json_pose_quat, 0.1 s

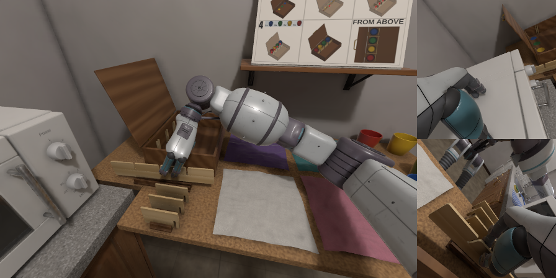R 656 15 974, 16 38 -91, -92 38 0, 0, tips 22 46 153, 33 65 154, 6 67 155. L 495 428 1213, 0 0 -100, -100 0 0, 119, tips 21 14 152, 30 -130 154, 6 -130 154. Base. Head -12 31. Camera 247 -18 1329, 84 -17 -52, -20 -98 0
{"right": {"position": [0.656, 0.015, 0.974], "rotation": [0.174, -0.543, 0.813, 0.116], "gripper": 0.000, "thumb": [0.022, 0.046, 0.153], "index": [0.033, 0.065, 0.154], "middle": [0.006, 0.067, 0.155]}, "left": {"position": [0.495, 0.428, 1.213], "rotation": [0.000, 0.707, -0.707, 0.000], "gripper": 0.119, "thumb": [0.021, 0.014, 0.152], "index": [0.030, -0.130, 0.154], "middle": [0.006, -0.130, 0.154]}, "base": [0.000, 0.000, 0.000], "head": [-0.202, 0.549]}

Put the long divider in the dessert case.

{"right": {"position": [0.656, 0.015, 0.981], "rotation": [0.177, -0.543, 0.813, 0.114], "thumb": [0.024, 0.074, 0.141], "index": [0.029, 0.045, 0.145], "middle": [0.006, 0.057, 0.150]}, "head": [-0.201, 0.550]}
